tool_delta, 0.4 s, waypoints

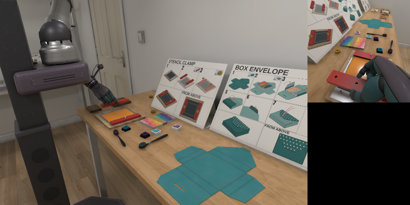R -245 347 1104, 45 84 31, 55 1 -83, 19, tips 16 23 124, 14 69 125, 7 45 63, -10 43 56, -22 42 51. Base. Camera 419, -2 32 95, 100 8 0

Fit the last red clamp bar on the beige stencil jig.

R475514502499500500486t500507499i501493498m500500501r500499501l501500501
